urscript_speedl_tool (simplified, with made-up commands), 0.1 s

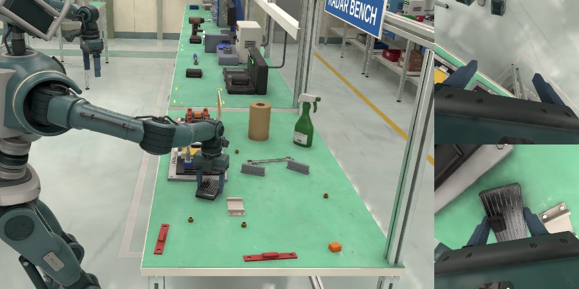R 2 747 1399, 0 100 0, 95 0 -31, 64. L -464 457 1776, 0 100 0, -54 0 84, 110. Base. Camera 1619, 1 39 92, 100 -3 0

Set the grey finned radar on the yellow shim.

right: speedl(in_tool([0.000, 0.000, -0.173, 0.01, 0.00, -0.87]), a=5)
right: rq_move(130)
left: speedl(in_tool([0.000, 0.000, 0.000, 0.00, 0.00, 0.00]), a=5)
left: rq_move(0)
set_base([0.000, 0.000, 0.00])
